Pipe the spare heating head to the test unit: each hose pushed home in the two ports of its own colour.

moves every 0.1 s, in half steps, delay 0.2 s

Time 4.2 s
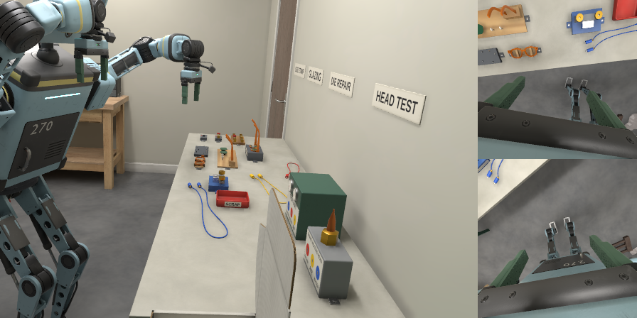C516 R381535573500600500472500404110e362499500 L451560661501600500472500404110e391512710

hold
B503499503
B511497511
B523494523
B534492534
B544490544
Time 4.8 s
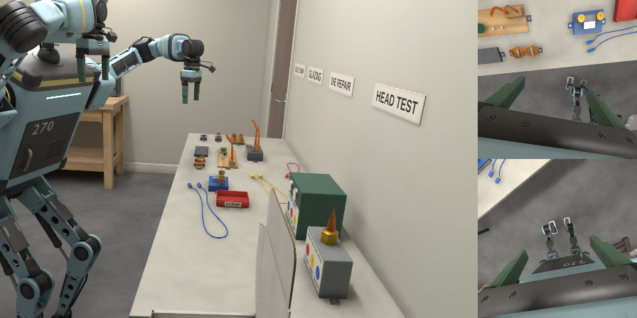C516 R383535573501600500474500403110e365499500 L452559662501600500474500403110e392512710

B552489552
B558488558
B562487561
B564487564
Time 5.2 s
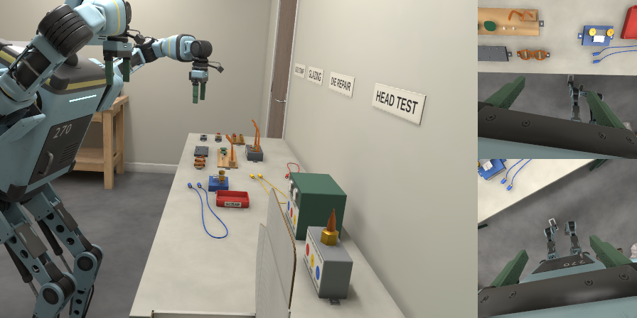C516 R405535574500600500488500401110e394499499 L460559672501600500488500401110e393512711

B563487563
B560487561
B556488556
B550490550
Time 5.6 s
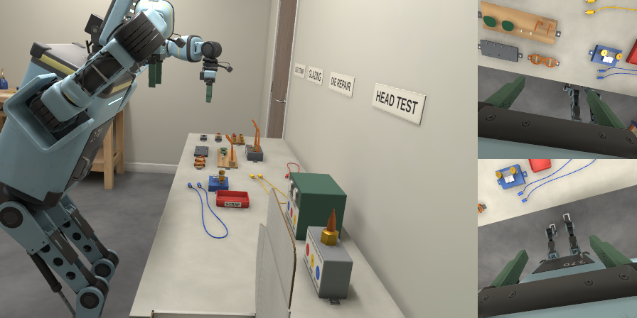C516 R434536579500600500507500400110e437499504 L470560686501600500507500400110e396512712

B541491541
B531493532
B520495521
B509498510
